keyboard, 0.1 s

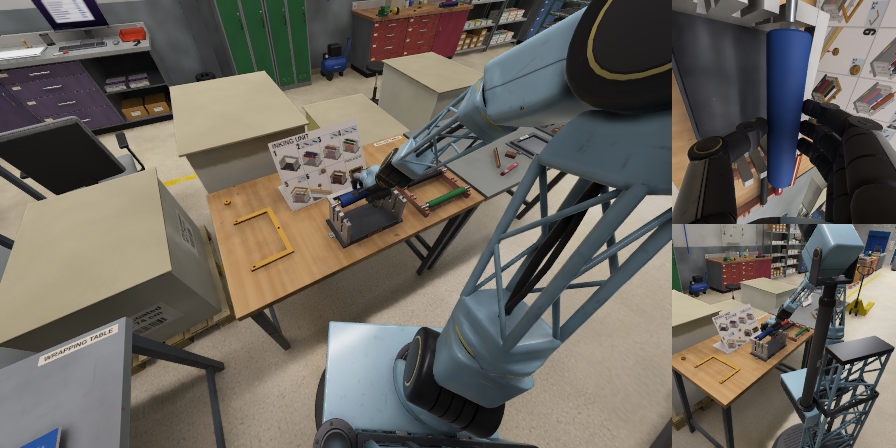R 116 606 639, -19 81 55, -43 -57 70, 39, tips 0 -32 175, 30 30 178, 0 30 178, -30 29 178. Base. Head 3 52. Camera 769, 0 79 62, 100 0 0

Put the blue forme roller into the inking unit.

> a1 f4 x15
